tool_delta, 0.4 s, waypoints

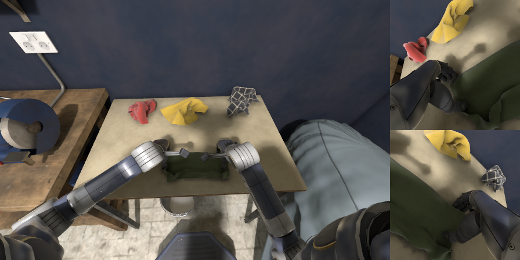R 112 587 334, 0 100 0, -6 0 100, 66, tips 15 6 124, 21 87 126, 4 87 125, -13 87 122, -28 89 109. L -124 587 336, 0 100 0, 6 0 -100, 66, tips 15 -6 124, 21 -87 126, 4 -87 125, -13 -88 121, -27 -88 109. Base. Head -3 50. Camera 1402, 0 77 64, 100 0 0

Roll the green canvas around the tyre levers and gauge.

R500500501500500500489t500506500i500496500m500495500r500496500l500493500 L500500501500500500490t500494500i500504500m500504500r500505500l500502500 B499500500 E497500
